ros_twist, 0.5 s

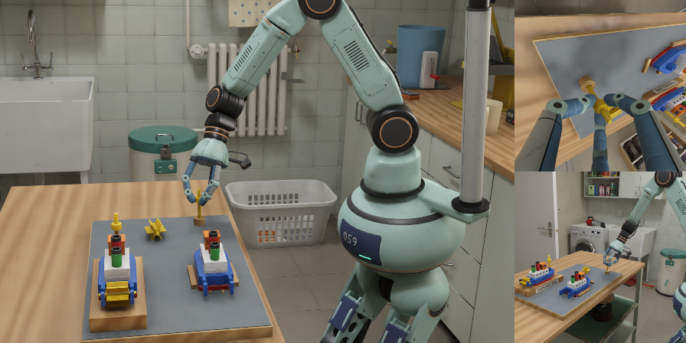R 433 -178 90, 46 27 -85, 73 43 53, 13, tips 0 -15 146, 12 7 146, -13 7 146. Base. Camera 1234 1145 676, -56 -76 -31, -81 58 3

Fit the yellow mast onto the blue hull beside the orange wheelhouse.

twist: {linear: {x: 0.027, y: 0.061, z: 0.077}, angular: {x: 0.00, y: 0.00, z: 0.03}}
gripper: {position: 0.000}
thumb: {thumb_x: 0.000, thumb_y: 0.000, thumb_z: 0.000}
index: {index_x: 0.000, index_y: 0.000, index_z: 0.000}
middle: {middle_x: 0.000, middle_y: 0.000, middle_z: 0.000}
cmd_vel: {linear: {x: 0.000, y: 0.000}, angular: {z: 0.000}}
